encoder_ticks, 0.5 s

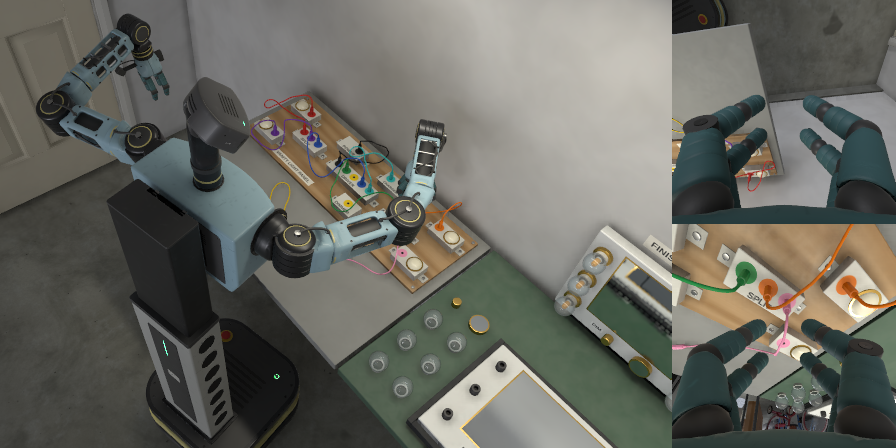R joints 83 33 -80 60 81 -107 90, 555 -276 149, -21 -11 -97, 44 -90 1, 31, tips 19 -23 131, 19 23 131, -19 24 131, -19 -24 131. L joints 108 108 -90 107 92 -100 -109, 336 529 228, 13 -5 -99, 33 95 0, 33, tips 19 25 131, 19 -25 131, -19 -25 131, -19 24 131. Torso joints 687. Base. Camera -549 -735 1500, 52 33 -79, 62 -78 7
2998,2421,1141,2728,2973,833,3072,31,19,-23,131,19,23,131,-19,24,131,-19,-24,131,3277,3279,1018,3270,3100,912,805,33,19,25,131,19,-25,131,-19,-25,131,-19,24,131,687,0,0,2048

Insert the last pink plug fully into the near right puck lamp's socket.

2970,2630,1216,3069,3006,922,3005,31,19,-23,131,19,23,131,-19,24,131,-19,-24,131,3277,3278,1018,3270,3099,912,805,33,19,25,131,19,-25,131,-19,-25,131,-19,24,131,687,0,0,2048
